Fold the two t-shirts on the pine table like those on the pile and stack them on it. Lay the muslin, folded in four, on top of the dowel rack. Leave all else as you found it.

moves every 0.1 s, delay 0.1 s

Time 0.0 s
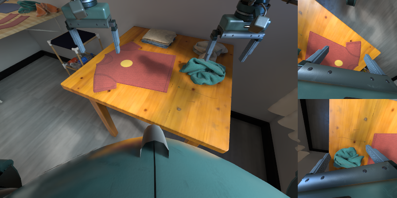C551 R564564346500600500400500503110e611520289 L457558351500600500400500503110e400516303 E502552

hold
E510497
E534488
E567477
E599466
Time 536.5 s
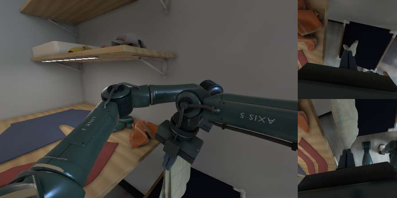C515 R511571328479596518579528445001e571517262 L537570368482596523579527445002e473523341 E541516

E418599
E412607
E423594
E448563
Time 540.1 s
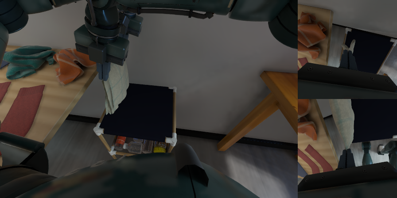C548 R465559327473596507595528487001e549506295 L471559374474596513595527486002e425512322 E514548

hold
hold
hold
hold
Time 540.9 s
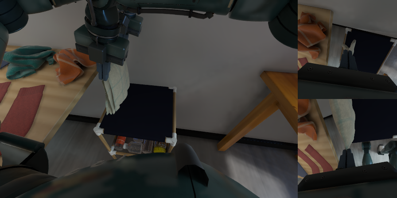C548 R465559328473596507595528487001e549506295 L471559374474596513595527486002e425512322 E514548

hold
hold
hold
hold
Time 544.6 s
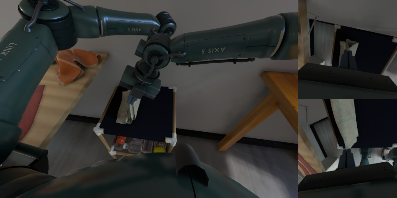C548 R484586325459591509590542487001e576518296 L491586372460591515590542486002e449524328 E514548

R515514498500500502500 L515514497501500502500
R515514498500500503500 L515514497501500502500
R514513498 L514513498500500502500
R509508499501500501500 L509508499
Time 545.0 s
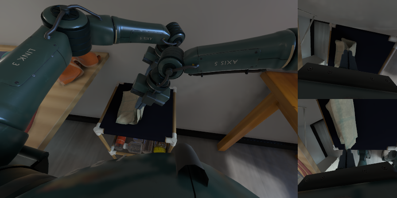C548 R490591324456589509589545487001e582521295 L497591371458589515589544487002e455527328 E514548

hold
hold
hold
hold
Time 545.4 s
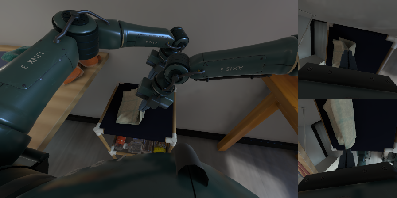C548 R492593323456589510588545487001e584522295 L499593370457589515588545487002e458529327 E514548

R506505499 L506506499500500501500
R512511498 L512512498
R516515498500500501500 L515514498
R515514498 L515513498
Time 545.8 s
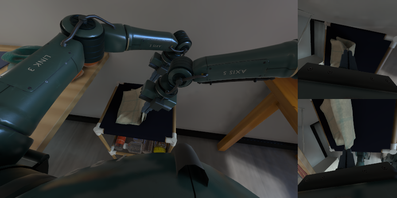C548 R495596323456589510588546488001e586523294 L502596370456589515588546487002e461530327 E514548

R514514498 L514514497500500501500
R515515498500500501500 L514515498
R514514498 L515514498
R514513498 L514513498
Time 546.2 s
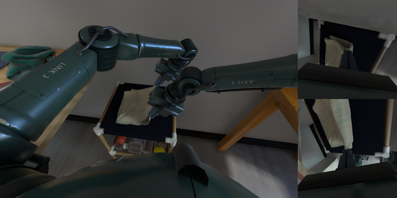C548 R502603322454588510587547488001e592527292 L508602369455588515587547487002e468535325 E514548

R512512498e508503496 L513513498501500501500
R511512499500501501500e507502496 L512512498
R511512499e507504496 L511512498
R511511499500500501500e509507495 L510512498
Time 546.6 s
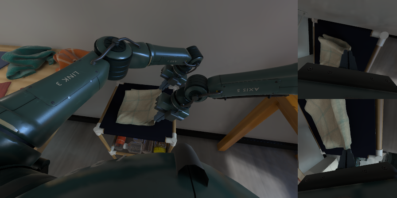C548 R507608321453588510587548487001e596528290 L514608368454588516587548487002e476540322 E514548

R511511498e509508495 L510512498500500501500
R510511498500500501500 L510511498
R509510499 L509510499500500501500
R508509499500500501500 L508509499500500501500
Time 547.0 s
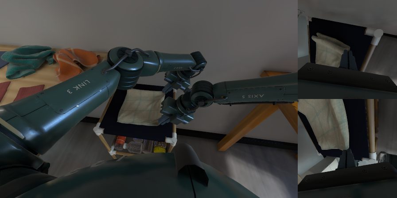C548 R511612320452587510586549487001e599532288 L518612367453587516587549487002e483545319 E514548

R507508499 L507509499
R506507499500500501500 L506508499500500501500
R504504500 L504505499
L502501500
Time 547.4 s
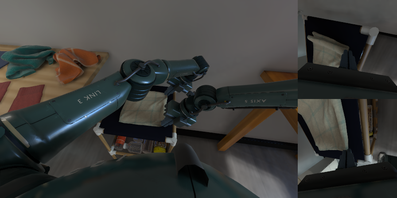C548 R514616320451587510586550487001e602534286 L521616367452587515586550487002e490549313 E514548

hold
hold
R500500500501500500518 L500500500500500500518
hold
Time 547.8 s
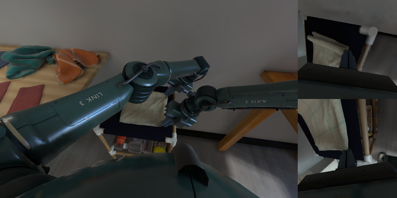C548 R514616320451587510586550487002e602534286 L521616367452586516586550487002e491550312 E514548

R500500500500500500500
hold
hold
hold
R504498499499500496500 L504498499500500496500
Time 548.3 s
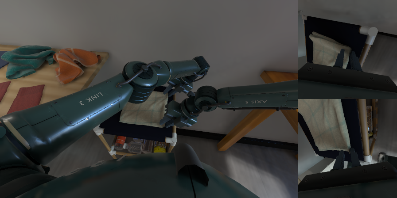C548 R514616320451587511586550487019e602534286 L521616367452586516586550487020e491550312 E514548

R509495499499500492500 L509495499499500492500
R509491499499500491500 L509491499498500491500
R508489498499500492500 L509488498499500492500
R506484498499500494500 L506483499499500494500
